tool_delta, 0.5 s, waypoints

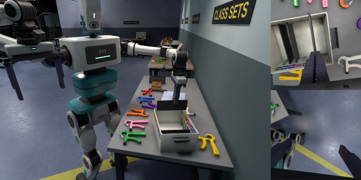R -343 220 506, 0 100 0, -70 0 -72, 128. L 227 413 763, 0 100 1, -2 -1 100, 3. Base. Camera 606, 0 40 92, 100 1 0

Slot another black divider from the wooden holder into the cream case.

R500500500500500500500 L502434498501499498497 B500500500
